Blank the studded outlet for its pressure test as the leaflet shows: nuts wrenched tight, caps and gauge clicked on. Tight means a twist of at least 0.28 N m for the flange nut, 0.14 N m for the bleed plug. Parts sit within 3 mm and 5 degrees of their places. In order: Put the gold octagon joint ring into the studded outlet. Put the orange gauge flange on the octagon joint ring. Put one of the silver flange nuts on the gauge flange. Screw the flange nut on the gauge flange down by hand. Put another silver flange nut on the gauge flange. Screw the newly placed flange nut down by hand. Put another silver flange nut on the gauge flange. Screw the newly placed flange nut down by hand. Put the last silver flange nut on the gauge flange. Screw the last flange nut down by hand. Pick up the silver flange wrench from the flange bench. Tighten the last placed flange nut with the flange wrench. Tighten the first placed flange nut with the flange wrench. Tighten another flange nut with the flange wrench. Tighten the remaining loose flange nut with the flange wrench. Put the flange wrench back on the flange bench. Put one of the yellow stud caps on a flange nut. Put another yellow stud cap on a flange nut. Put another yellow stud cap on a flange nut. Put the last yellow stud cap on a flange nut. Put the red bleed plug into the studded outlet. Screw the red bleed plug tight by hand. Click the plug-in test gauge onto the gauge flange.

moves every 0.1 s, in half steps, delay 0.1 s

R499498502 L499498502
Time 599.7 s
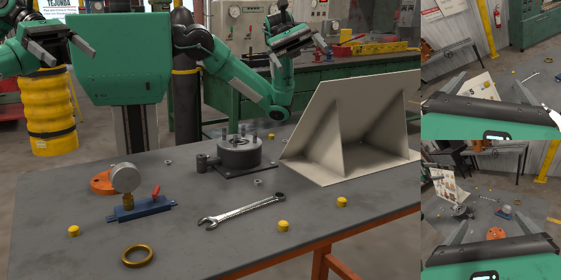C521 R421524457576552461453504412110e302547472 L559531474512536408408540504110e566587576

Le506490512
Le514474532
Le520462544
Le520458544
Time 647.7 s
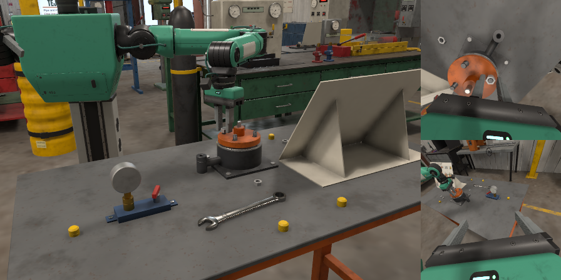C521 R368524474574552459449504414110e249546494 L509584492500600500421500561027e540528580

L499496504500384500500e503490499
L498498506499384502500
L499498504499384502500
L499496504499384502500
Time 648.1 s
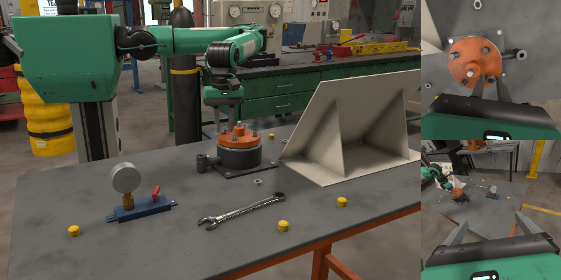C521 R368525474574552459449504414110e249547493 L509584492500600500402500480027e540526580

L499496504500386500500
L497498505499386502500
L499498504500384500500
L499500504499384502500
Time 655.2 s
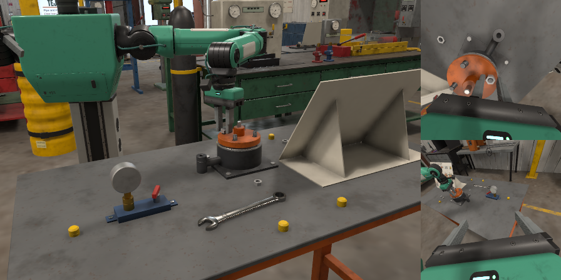C521 R368524474574552459449504414110e249547494 L509584492500600500421500561027e540527580

L499498504499384502500
L499496504500384500500
L499498504500384500500
L499496504500384500500
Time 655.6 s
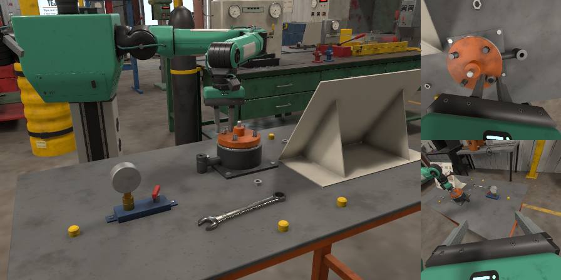C521 R368524474574552459449504414110e249547494 L509585492500600500402500480027e540526580

L497498505499384502500
L499496504499384502500
L499498504499384502500
L499498504500386500500
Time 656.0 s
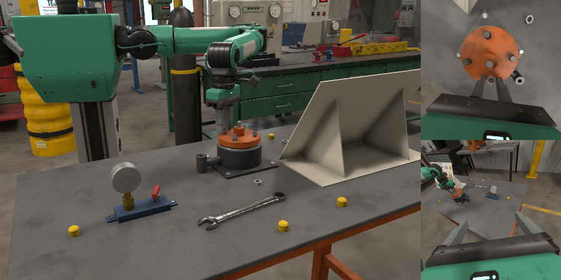C521 R368524474574552459449504414110e249547494 L509584492500600500451500413027e540526580

L498498506500390500500
L498496506500412500500
L498498506499442502486
L501498506500472500500e501512503
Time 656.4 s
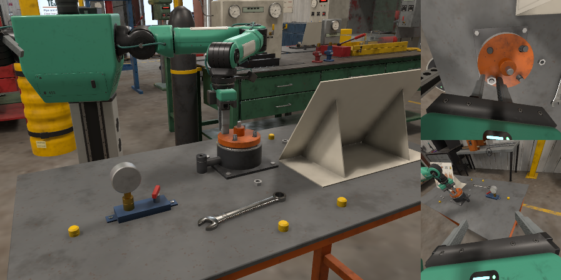C521 R368525474574552459449504414110e249547494 L509585492500600500526500403027e540525580

L501500506500490500500e501494498
Le501490498
L500500507500506500500
L500500507501538498500e501492503
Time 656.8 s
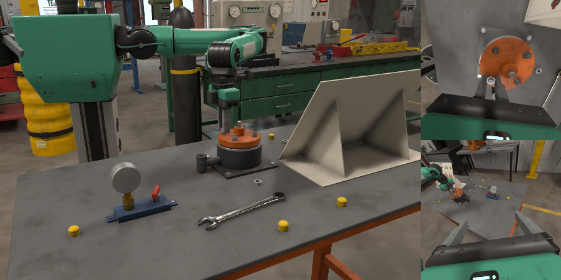C521 R368524473574552459449504414110e249547494 L509584492500600500539500408018e540527580

L500500507501576498500e502484501
L500500507501600498500
L500500507501612498500
L500500507499618497500
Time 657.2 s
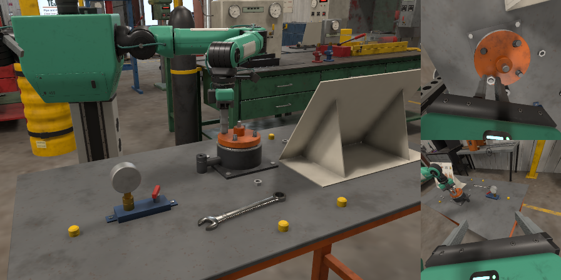C521 R368524474574552459449504414110e249547493 L509584492499600500494500400018e540526580

L500500507499618497500
L500500507499618497500e501496498
L500500507499618497500
L500500507499618497500
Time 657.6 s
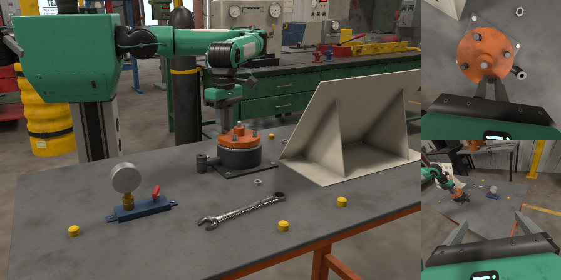C521 R368524474574552459449504414110e249546494 L509584492500600500420499439018e540527580

L500500507501618498500
L498500506502620497500
L498500506501618496500e502484497
L498500506499618497500
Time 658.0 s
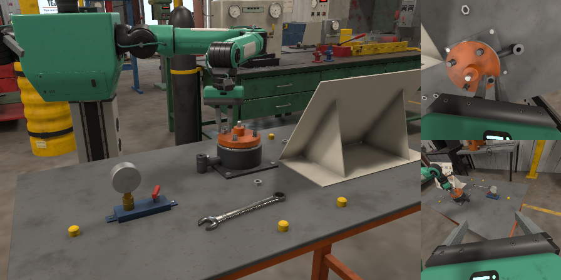C521 R368524474574552459449504414110e249546494 L509584492500600499402500521018e540525580

L498500506501618498500e501512503
L498500506501618498500
L498500506501616498500e501486498
L498500506501616498500
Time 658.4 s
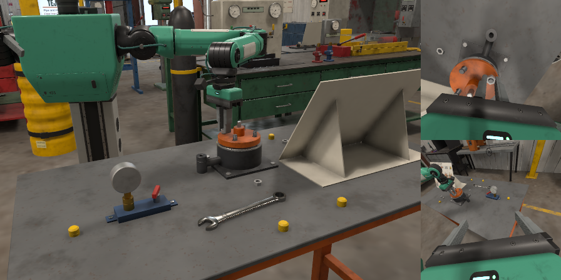C521 R368524474574552458449504414110e249546493 L509584492500600499452501588018e540528580

L497500508501618498500e502494501
L497500508499618497500e503494499
L497500508499618497500e500494500
L497500508501618498500e500490500
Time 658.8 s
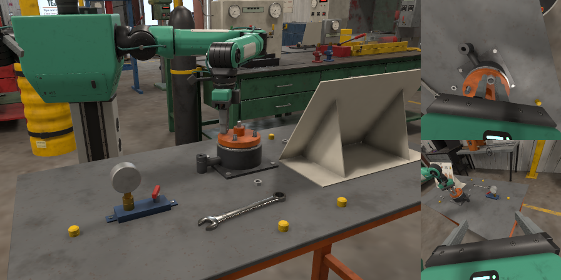C521 R368524473574552459449504414110e249547494 L509585492500600499535501594018e540528580

L497500508501618498500e499490497
L497500508501618498500e499490497
L497500508502612497500e499484497
L499500509502588497500e499484497
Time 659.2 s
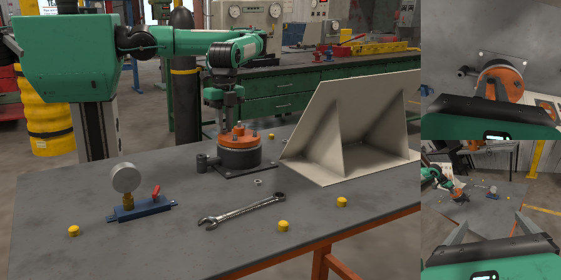C521 R368524473574552459449504414110e249547494 L509585491499600499594501535018e540529581

L499500509501560498510
L499500509501532498509
hold
hold
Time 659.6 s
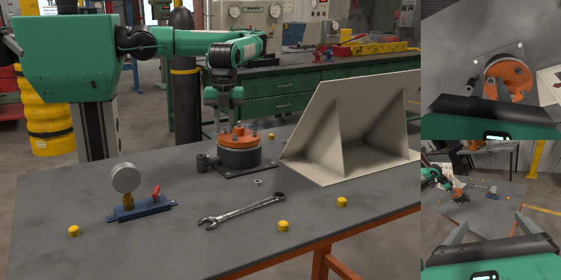C521 R368524474574552459449504414110e249547493 L509585492499600499599500488027e540529581

hold
hold
hold
hold
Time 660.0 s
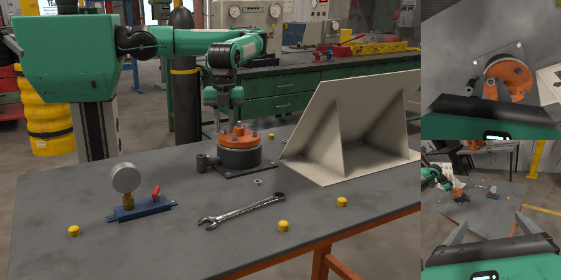C521 R368524474574552459449504414110e249547493 L509585492500600500599500487027e540528580

L499496504500462500500
L498496503499422502500
L498498503499400502500
L499498504499392502500
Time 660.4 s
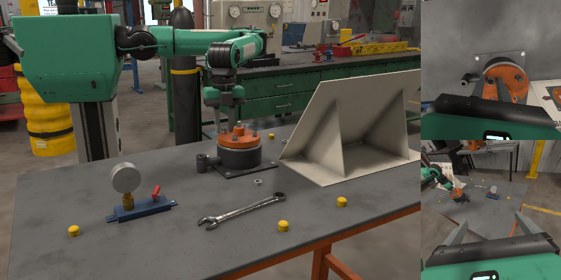C521 R368524474574552459449504414110e249547493 L509585492500600499597500524027e540528580

L499498504499386502500
L498498503499384502500
L499498504499384502500
L499496504499384502500e502482497
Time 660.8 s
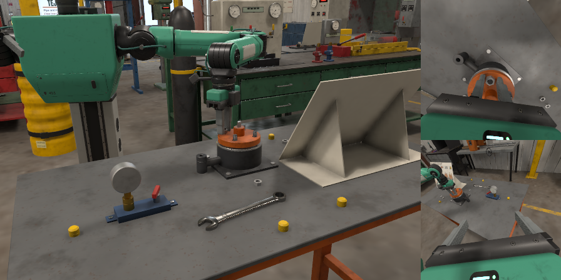C521 R368524474574552459449504414110e249547493 L509585492500600499546501589027e540530580

L498498503501384503500
L498498503502386501500
L499498502499384502500
L499496504497384501500
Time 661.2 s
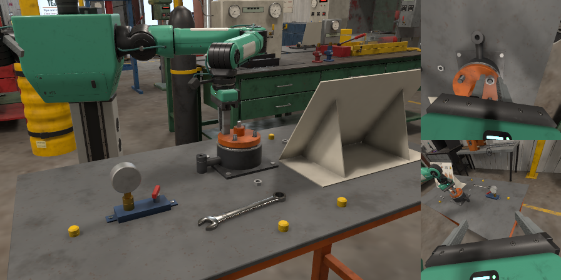C521 R368524474574552459449504414110e249547493 L509585492500600500463500593027e540526580

L499496504499384502500
L498498503499384502500
L498498503500384500500
L498498503500384500500
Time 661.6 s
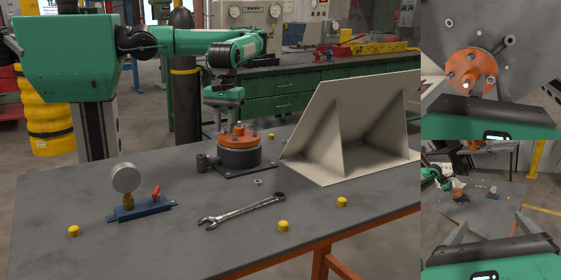C521 R368524474574552459449504414110e249547494 L509585492500600499406500533027e540528580

L501496503499384502500
L499496504499384502500
L499498504499384502500
L498498503500384500500
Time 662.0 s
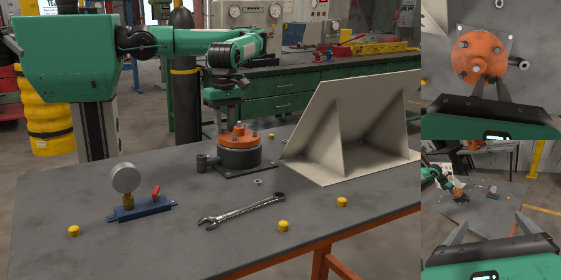C521 R368524474574552459449504414110e249547494 L509585492500600500413500450027e540528580

L498498503500384500500
L499496504499384502500
L498498506499384502500
L499498504499390502500
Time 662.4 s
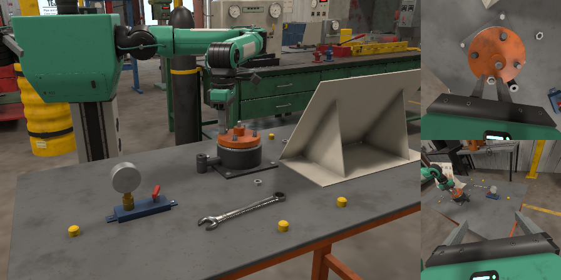C521 R368525474574552459449504414110e249547494 L509585492500600500481500402027e540527580

L499498504500414500500
L499498504500442500486
L499496504500472500500
L498498506500490500500
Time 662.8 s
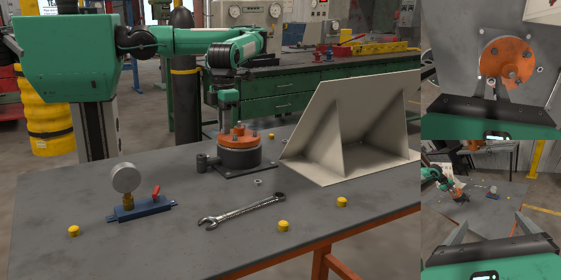C521 R368524474574552459449504414110e249547494 L509585492500600500534500406022e540527580

hold
L497498508500506500500
L497498508500538500500
L497498508500576500500
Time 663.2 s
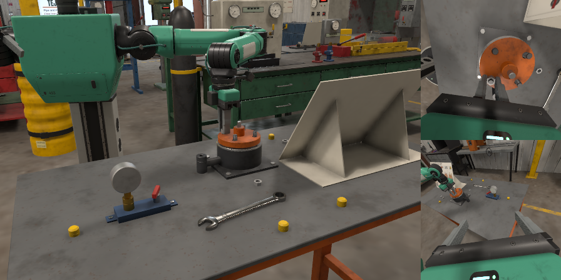C521 R368525473574552459449504414110e249547494 L509585492500600500535500406018e540527580

L497498508501600498500
L497498508501614498500
L497498508501618498500
L497498508501618498500
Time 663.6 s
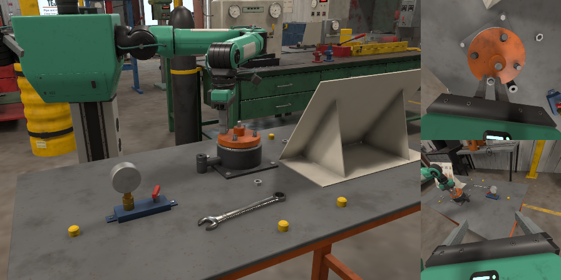C521 R368524474574552459449504414110e249547493 L509585492500600499473500404018e540527580

L499498509501618498500
L499498509501618498500
L499498509501620498500
L499498509501620498500
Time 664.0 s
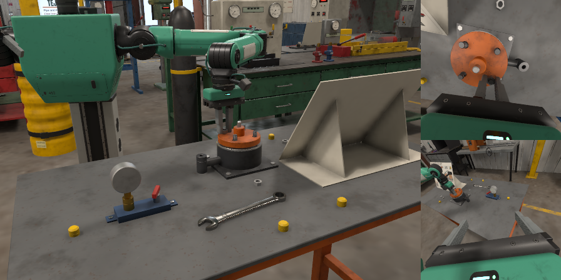C521 R368525473574552459449504414110e249547494 L509585492500600499410500457018e540529580

L499498509499618497500
L499498509501618496500e502482497
L499498509502616497500e501466498
L499498509502618497500e501478498
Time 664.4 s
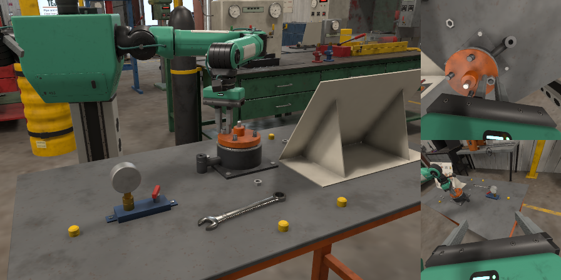C521 R368524474574552459449504414110e249547494 L509585492500600499414500551018e540529580

L499498509501618498500e499494497
L499498509499618497500e501494498
L500498507499618497500e500492500
L500498507499618497500
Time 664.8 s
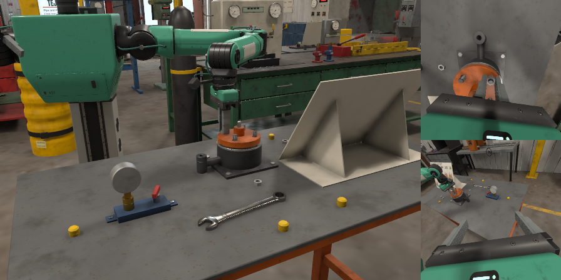C521 R368524473574552459449504414110e249546494 L509585492500600499482501598018e540528580

L500498507501618498500
L500498507501618496500
L500498507499618497500
L500498507501620498500
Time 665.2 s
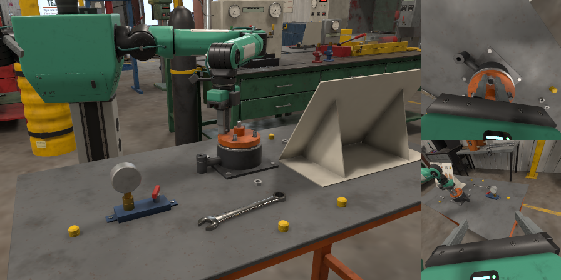C521 R368524473574552459449504414110e249547494 L509585492500600499562501578018e540529580

L500498507501618498500
L500498507501614498500
L500498507501590496500
L500498507499560497510
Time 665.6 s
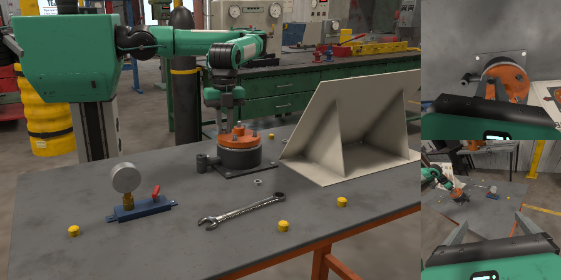C521 R368524474574552459449504414110e249547494 L509585492499600499600501507018e540529581

L500498507501532498509
L498498506
L499496504501504498500
L498498503
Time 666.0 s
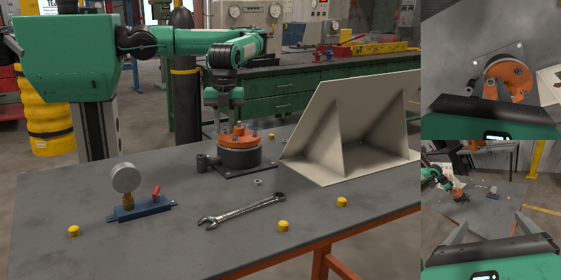C521 R368524474574552459449504414110e249547493 L509585492500600500599500488027e540528580

hold
hold
hold
hold
L499496504499462502500
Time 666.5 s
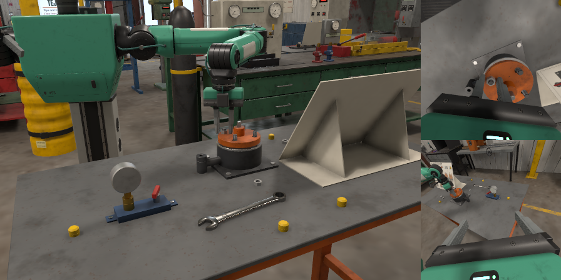C521 R368524474574552459449504414110e249547494 L509585492500600500599500487027e540526580

L499496504499422502500
L499498504500400500500
L499498504500390500500
L498496503499384502500
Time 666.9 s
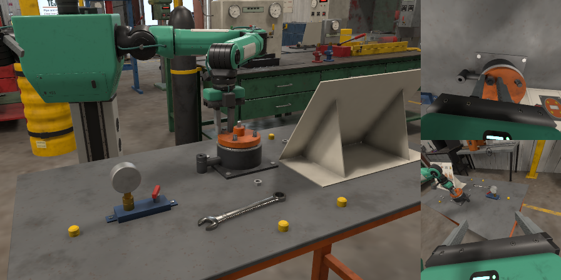C521 R368524474574552459449504414110e249547494 L509585492500600500590500543027e540528580

L498498503499384502500
L499498504500384500500
L499498504499384502500e503490499
L499498504499384502500
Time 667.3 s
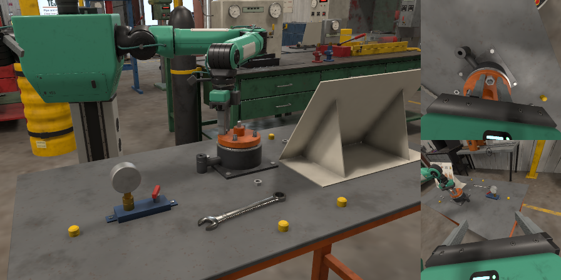C521 R368524474574552459449504414110e249547494 L509585492500600500526500596027e540527580

L499498504499384502500
L499496502499386502500
L498498503499386502500
L499498504500384500500
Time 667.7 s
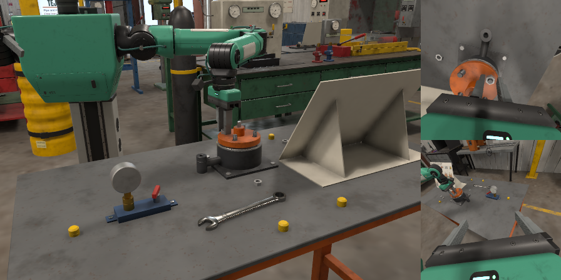C521 R368524474574552459449504414110e249547494 L509585492500600499444500583027e540528580

L499498504500384500500
L498496503499384502500
L498496503499384502500
L499498504499384502500
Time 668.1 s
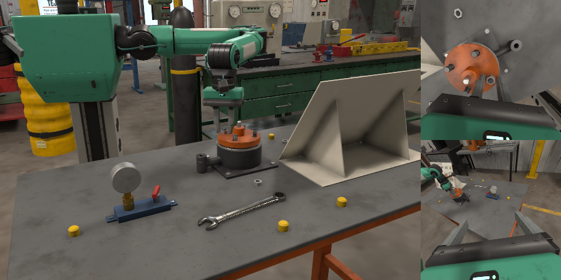C521 R368524474574552459449504414110e249547494 L509585492500600500401500512027e540527580

L499498504500384500500
L499498504500384500500
L499496504500384500500
L498498503499384502500
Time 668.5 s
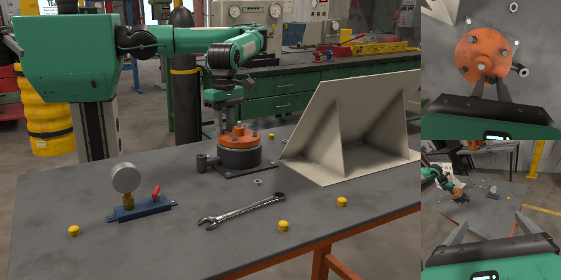C521 R368524474574552459449504414110e249547494 L509585492500600500426500433027e540525580

L499498504499384502500
L499498504499384502500
L498498506499390502500
L499496504500414500500
